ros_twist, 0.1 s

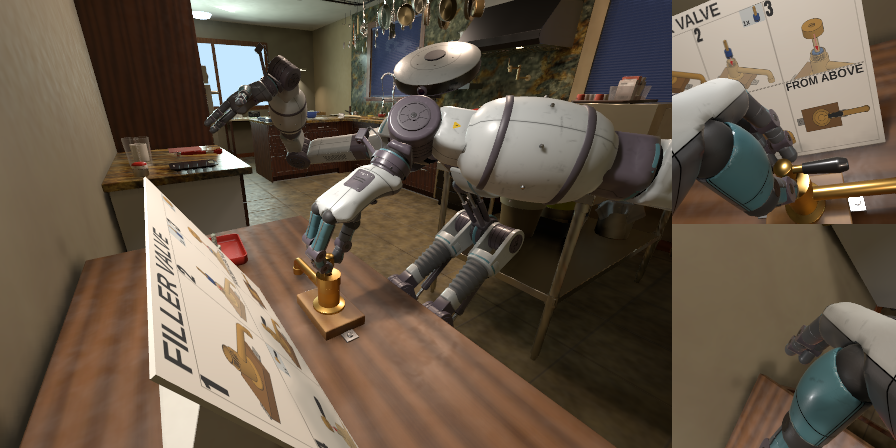R 752 -230 333, 62 69 -36, 54 -72 -44, 119, tips 21 -14 152, 30 130 154, 6 130 155. L 689 341 121, 14 -17 -97, -93 -35 -7, 15, tips 20 -41 153, 33 -78 155, 8 -76 154. Camera 886 757 375, -41 -82 -39, -89 45 -1

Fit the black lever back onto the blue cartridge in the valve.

right_twist: {linear: {x: 0.000, y: 0.000, z: 0.000}, angular: {x: 0.00, y: 0.00, z: 0.00}}
right_gripper: {position: 0.119}
right_thumb: {thumb_x: 0.000, thumb_y: 0.000, thumb_z: 0.000}
right_index: {index_x: 0.000, index_y: 0.000, index_z: 0.000}
right_middle: {middle_x: 0.000, middle_y: 0.000, middle_z: 0.000}
left_twist: {linear: {x: 0.000, y: 0.000, z: 0.000}, angular: {x: 0.00, y: 0.00, z: 0.00}}
left_gripper: {position: 0.020}
left_thumb: {thumb_x: 0.000, thumb_y: 0.023, thumb_z: 0.000}
left_index: {index_x: -0.005, index_y: -0.024, index_z: 0.004}
left_middle: {middle_x: 0.000, middle_y: -0.023, middle_z: 0.000}
